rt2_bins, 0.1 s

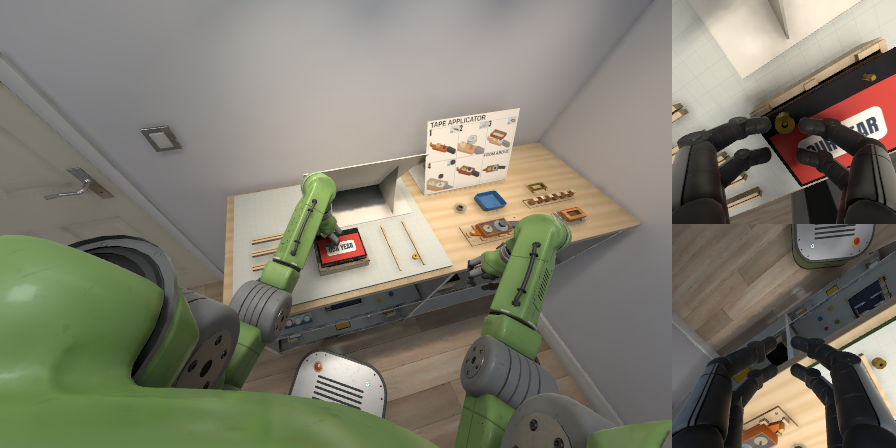R 471 -325 92, 0 0 -100, 6 100 0, 15, tips 19 -15 146, 18 16 147, -18 15 147, -18 -16 146. L 477 178 79, 0 0 -100, -3 -100 0, 26, tips 19 21 131, 18 -21 131, -18 -21 131, -18 21 130. Base. Head 16 54. Camera 103 20 744, 56 16 -81, 28 -96 0

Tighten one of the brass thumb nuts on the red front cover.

0 128 128 128 128 128 128 226 128 128 128 128 128 128 128 128 128 128 128 128 128 125 127 128 129 164 223 128 128 128 128 128 128 128 128 128 128 128 128 128 128 128 128 128
